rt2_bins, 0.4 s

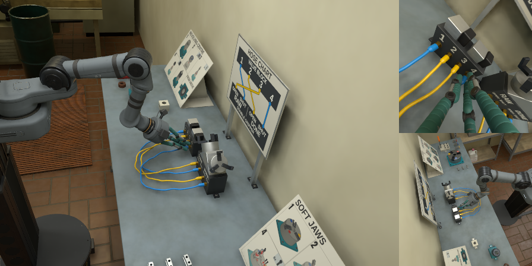R 679 -52 57, 79 -1 -61, 61 -1 79, 16. Base. Camera 326 -1077 1025, 29 72 -63, 95 -29 11

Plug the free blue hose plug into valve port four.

0 134 128 129 128 127 128 255 128 128 128
